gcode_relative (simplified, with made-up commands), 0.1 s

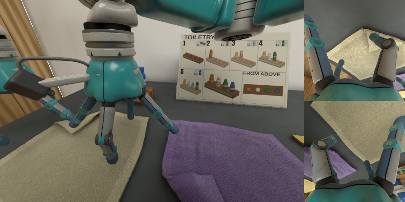R 321 -54 65, -1 1 -100, 88 -48 -1, 88, tips 0 -53 123, 94 0 110, 0 49 123, -92 0 112. L 437 119 59, -1 1 -100, 89 -46 -1, 89, tips 0 53 124, 96 0 109, 0 -50 123, -96 0 109. Base. Head -25 28. Camera 160 -38 206, 80 -37 -46, -42 -91 0

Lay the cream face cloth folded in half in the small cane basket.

T1 G91 G1 X-0.7 Y-0.9 Z-5.9 A0.0 B0.0 C-0.4 S67.9
T1 M100 (thumb) 0.0 1.2 0.1
T1 M100 (middle) 0.0 -4.2 0.1
T2 G91 G1 X0.0 Y-0.7 Z-6.6 A0.0 B0.0 C-0.3 S70.1
T2 M100 (middle) 0.0 4.1 0.1
